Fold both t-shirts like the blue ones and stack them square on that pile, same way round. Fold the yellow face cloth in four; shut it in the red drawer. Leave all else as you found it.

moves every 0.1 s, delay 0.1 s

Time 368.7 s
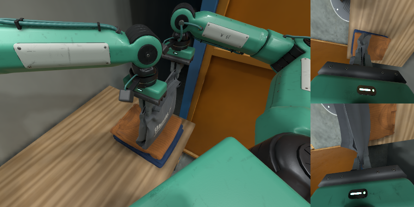C546 R522586372499600500414499550008e609551349 L493585324500600500414500550007e409521286 E468546

hold
hold
R501499498 L501500498
R503500498500501499500 L503500497
R507501497 L506501496
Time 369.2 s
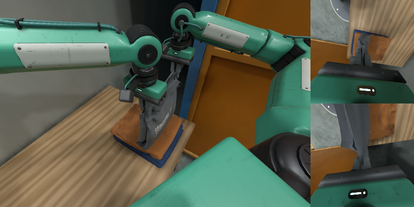C546 R522586372499600500414499550008e609551348 L493586324500600500414500550007e409521286 E468546

R510501495 L509502495
R513502494 L513504494
R515504494 L515505494
R517506494 L517506493
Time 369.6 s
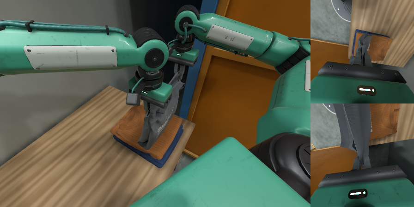C546 R527587371500600500414500551008e614553345 L498587322500600500414500550007e414521289 E468546

R518507494 L517506493
R517507493 L517507493
R515507493 L515508493
R513508493 L513508492
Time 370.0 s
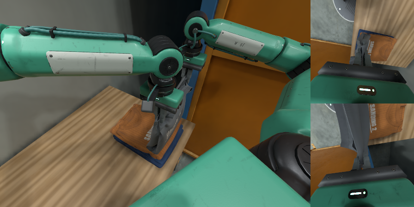C546 R535591368500600500414500551008e621554339 L506591320500600500414500550007e420523291 E468546

R512508493 L512508492
R511508493 L511509493
R511509493 L510509493e511502503
R509510494 L509509493
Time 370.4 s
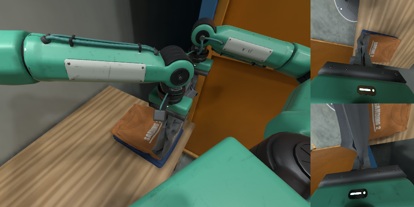C546 R540595366500600500414500551008e626556334 L511595318500600500414500550007e424524293 E468546

R507509495 L507510494
R505509496 L504510496
R502510498 L502510498
R498510499 L499510499500501499500
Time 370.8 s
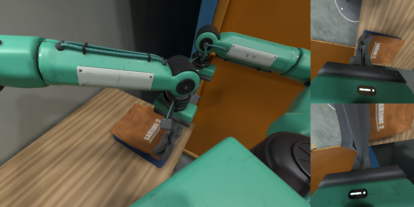C546 R543600365500600500414500551008e628557331 L514600316500600500414500550007e426526294 E468546

R496509500500500499500 L496510500
R495509501 L494510501500500499500
R494509502499500499500 L494509502
R492508503499500499500 L492508503499500498500
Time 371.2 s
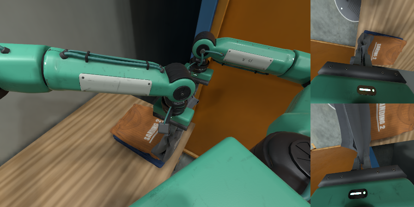C546 R541605366501600500414501551008e626557333 L513605317501600500414501551007e425529295 E468546

R489507505499500498500 L489508504
R485507507499500497500 L485507507499500498500
R481506509499500497500 L482506509498500497500
R479505511498501497500e477498521 L479506510498500496500e481509497
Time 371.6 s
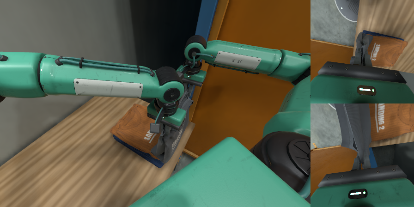C546 R537608368504600498414505550008e621558338 L508608320503600498414504551007e420532295 E468546

R478506511498501497500 L479506511498500497500
R479507510499500497500 L479507511498500497500
R480508510499500497500 L480508510498500496500
R480509510498500496500 L480510509499500496500
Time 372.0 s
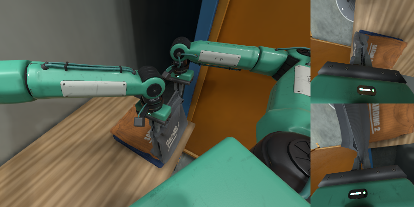C546 R528612373509599495414510551008e611558347 L499612325509599495414510550007e411537293 E468546

R481511509498500496500 L481511509499500497500
R481513509498500497500 L481513510498500497500
R482514510498500497500 L482515510498500497500
R482516509498500496500 L482516509498500496500
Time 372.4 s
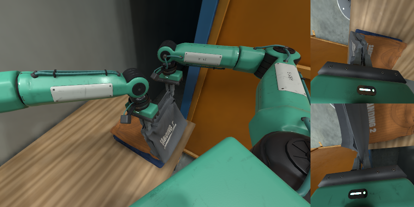C546 R519617379514599491415516550008e600560355 L491617330514599492415516550007e404543291 E468546

R481517509499500496500 L481517509498500496500
R481516509499500496500 L481517509498500496500e489518496
R481517509498500496500 L482517510498500496500e492517497
R482517509498500496500 L482517509498500496500e491519496
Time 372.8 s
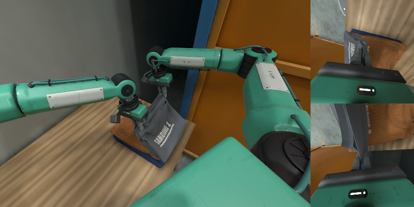C546 R510626384521597488416524549008e585563361 L482626335521597488416524549007e397553288 E468546

R482517509498500496500 L482518509498500496500e491519496
R482517509498500496500 L482518509498500496500
R482518508498500496500 L483518509498500496500
R483518508498500496500 L483518509498500496500
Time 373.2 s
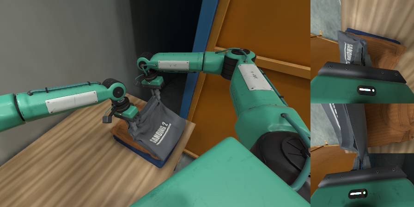C546 R502635389527595484418531548008e571567364 L474635340527595484418531548007e393562286 E468546

R484518508498500496500 L483518508498500496500
R484518508498500496500 L484519507498500496500
R485518507498500496500 L485519507498500496500
R486518506498500496500 L486518507498500496500
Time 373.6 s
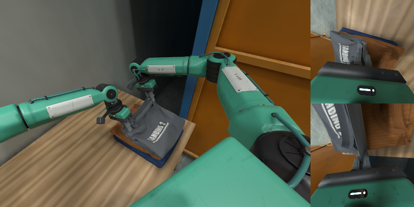C546 R495643393533592480420538547008e558572366 L467643344533593481420538547007e392570284 E468546

R487517506499500496500 L487517507498500496500
R487516506499500496500 L488517506498500497500e505515500
R488516506498500497500 L489517505498500497500e506513501
R490515505499500497500 L490515505498500497500
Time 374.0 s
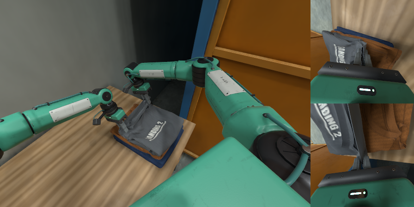C546 R490652396538590477423544546008e546577365 L461652348538590478423544546007e393577284 E468546

R492512503499500497500 L491513504499500498500
R493509502 L493509502500500499500
R495507501500500499500 L495507501500500499500
R497504500500499499500 L497505500
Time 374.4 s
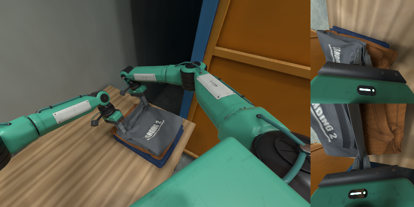C546 R487656398541588476424547545008e539579364 L458656349540588476424547545007e394580284 E468546

R498502500 L498503500500499499500
R499500499
L499499499500500500500
hold
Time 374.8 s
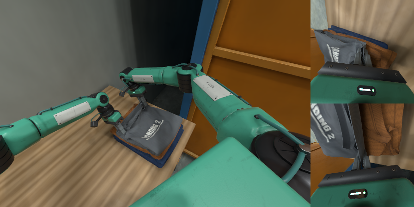C546 R486658399542588476424548544008e537580363 L457658350542588476425548544007e395582283 E468546

hold
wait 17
R500500499 L500500498
R500502499 L500502498
R500505498 L499506498
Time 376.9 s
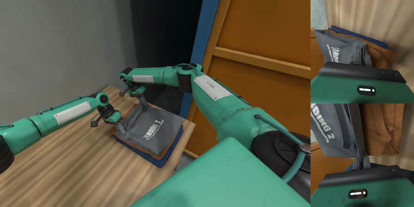C546 R486659399542588476424548544008e537580363 L457659350542588476424548544007e395582284 E468546

R500508498 L499508499
R500507498 L500507499
R500505499500501500504 L500505498500500501505
R500503499501501502500 L500503498501500502500
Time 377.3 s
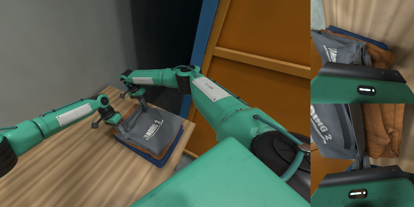C546 R486662399541588475425548545011e535582362 L457662350541588476424548544011e396584284 E468546

R499501499502500504509 L500501499502500504508
R500499499503500504500 L499500499503500505500
R499499499503500505500 L499499499503500505500
R498499500504500506500 L498499500504500505500
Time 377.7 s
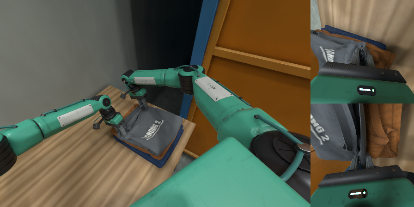C546 R485663399536591479422542546020e540582363 L456663350535591479421541546019e396582284 E468546

R497500500504500507500e509496502 L497500501504500506500e502490504
R496499501505500508500 L495500501505500508500
R495499502505500508500 L495499501505500508503
R494499502504500507500 L494499502504500507500
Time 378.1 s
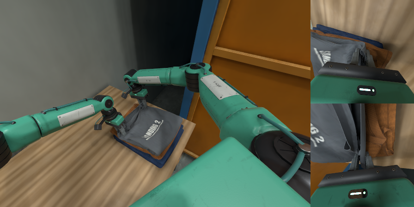C546 R483663400525596485418529549020e546580364 L455663351525596485417529548022e395577285 E468546

R493500503503500505500 L492500503503500505497
R491500504502500503500 L490500505502500503500
R490499504501500502500 L487499506501500502500
R489499504 L487499506501500501500
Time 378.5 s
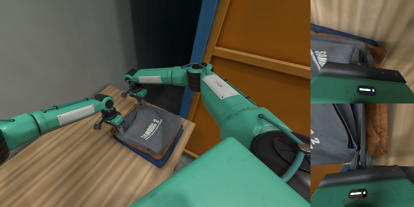C546 R480663402520597488416524550020e546580364 L451663353520597488416523549019e396576286 E468546

R489499504501500501500 L487499507501500501500
R489499504 L487500506
R490499505501500501500 L488500506501500501500
R490499505 L488500506
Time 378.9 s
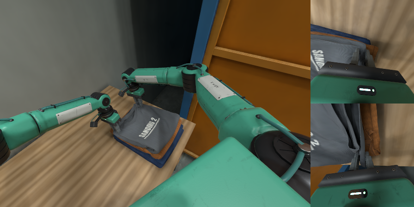C546 R475663405519598489416522550020e540581363 L445663357518598489416521549019e396576285 E468546

R490500504 L488500505
R490500504 L488500505
R490500504 L489500505
R492499504501500501500 L491500504
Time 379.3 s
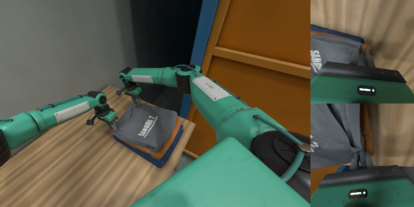C546 R471664407519598489416522550020e534582362 L440664360518598489416521549019e396577285 E468546

R493498503 L492499503e505499503
R494494503502500502500 L493495503501500502500e504494503
R494490502503500504500 L494490503503501504500e500492501
R495484501503500504500 L495484502503500505500
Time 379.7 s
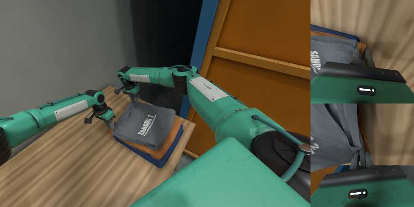C546 R468662409515598491415518550020e533581362 L437662362515598491415518550019e396575286 E468546

R496480501503500504500 L495480501503500505500
R496477501502500504500 L496478500502500504500
R497478500502500504500 L497479500502500503500
R498483500502500503500 L498483500502500502500
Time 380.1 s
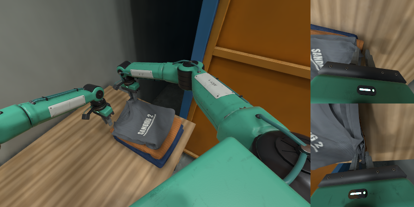C546 R467655410510599494415512551020e537577364 L435655363510599494414511550019e394570286 E468546

R499489499 L499489499501500502500
R500495499
L500498499
R500499498
